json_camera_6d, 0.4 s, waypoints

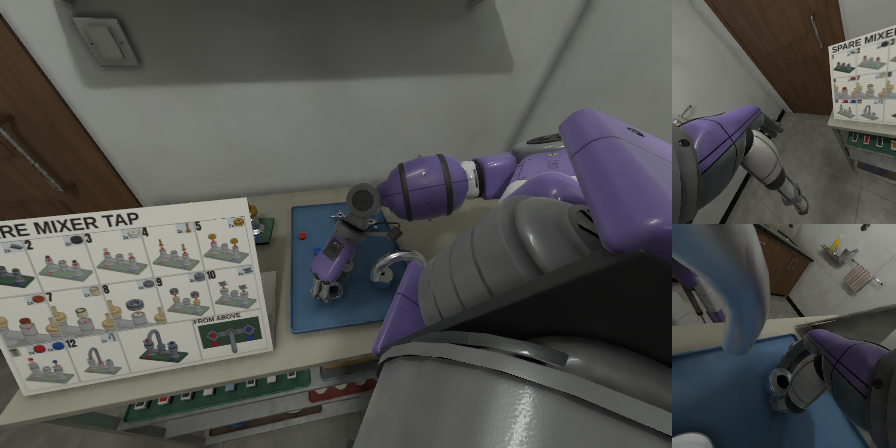R -5 152 522, 0 74 68, -72 47 -51, 36, tips 15 20 124, 24 71 125, 7 72 125, -10 43 56. L -423 237 -15, 0 73 68, 86 34 -37, 96, tips 15 12 123, 21 -106 124, 4 -106 125, -13 -107 122. Base. Head -60 43. Camera 484, 0 -74 -68
{"right": {"position": [-0.005, 0.152, 0.522], "rotation": [0.693, 0.489, -0.530, -0.721, 0.469, -0.510], "gripper": 0.036, "thumb": [0.015, 0.020, 0.124], "index": [0.024, 0.071, 0.125], "middle": [0.007, 0.072, 0.125], "ring": [-0.010, 0.043, 0.056]}, "left": {"position": [-0.423, 0.237, -0.015], "rotation": [0.507, -0.584, 0.633, 0.862, 0.344, -0.373], "gripper": 0.096, "thumb": [0.015, 0.012, 0.123], "index": [0.021, -0.106, 0.124], "middle": [0.004, -0.106, 0.125], "ring": [-0.013, -0.107, 0.122]}, "base": [0.000, 0.000, 0.000], "head": [-1.039, 0.742]}

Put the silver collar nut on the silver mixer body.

{"right": {"position": [-0.028, 0.097, 0.510], "rotation": [0.673, 0.501, -0.544, -0.740, 0.455, -0.495], "gripper": 0.022, "thumb": [0.016, 0.031, 0.122], "index": [0.023, 0.066, 0.124], "middle": [0.006, 0.065, 0.123], "ring": [-0.010, 0.043, 0.056]}, "left": {"position": [-0.424, 0.237, -0.015], "rotation": [0.507, -0.585, 0.633, 0.862, 0.344, -0.373], "gripper": 0.096, "thumb": [0.015, 0.012, 0.123], "index": [0.021, -0.106, 0.124], "middle": [0.004, -0.106, 0.125], "ring": [-0.013, -0.107, 0.122]}, "base": [0.000, 0.000, 0.000], "head": [-1.037, 0.742]}
